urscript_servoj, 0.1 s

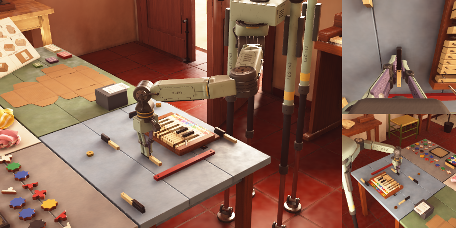R joints -25 89 97 95 92 83 -139, 719 -208 34, 0 0 -100, -93 37 0, 10. Torso joints 616. Base. Camera 2043 744 999, -76 -48 -45, -52 85 -3
servoj([-0.4294, 1.5543, 1.6951, 1.6615, 1.5997, 1.4455, -2.4243])
rq_move(234)
set_torso([0.616])
set_base([0.000, 0.000, 0.0000])

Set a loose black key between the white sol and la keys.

servoj([-0.4304, 1.5641, 1.6860, 1.6664, 1.5905, 1.4546, -2.4270])
rq_move(255)
